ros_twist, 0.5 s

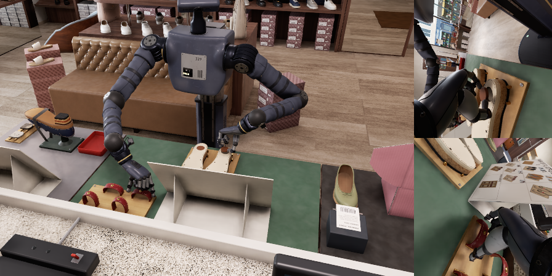R 643 -25 44, 26 1 -97, -7 100 0, 63, tips 15 -6 125, 15 101 125, 6 43 74, -10 40 66, -21 39 59. L 295 206 63, 47 -21 -86, 40 92 -1, 18, tips 17 -24 107, 17 -68 108, 6 -45 63, -10 -43 56, -22 -42 51. Camera 1548 599 988, -78 -30 -55, -34 94 -1

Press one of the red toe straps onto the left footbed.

right_twist: {linear: {x: 0.000, y: 0.000, z: 0.000}, angular: {x: 0.00, y: 0.00, z: 0.00}}
right_gripper: {position: 0.063}
right_thumb: {thumb_x: 0.000, thumb_y: -0.004, thumb_z: -0.002}
right_index: {index_x: 0.000, index_y: 0.002, index_z: 0.000}
right_middle: {middle_x: 0.000, middle_y: 0.000, middle_z: 0.000}
right_ring: {ring_x: -0.001, ring_y: 0.000, ring_z: 0.002}
right_little: {little_x: 0.000, little_y: 0.000, little_z: 0.000}
left_twist: {linear: {x: 0.000, y: 0.000, z: -0.021}, angular: {x: 0.00, y: 0.00, z: 0.00}}
left_gripper: {position: 0.003}
left_thumb: {thumb_x: 0.000, thumb_y: 0.000, thumb_z: 0.000}
left_index: {index_x: 0.000, index_y: 0.000, index_z: 0.000}
left_middle: {middle_x: 0.000, middle_y: 0.000, middle_z: 0.000}
left_ring: {ring_x: 0.000, ring_y: 0.000, ring_z: 0.000}
left_little: {little_x: 0.000, little_y: 0.000, little_z: 0.000}
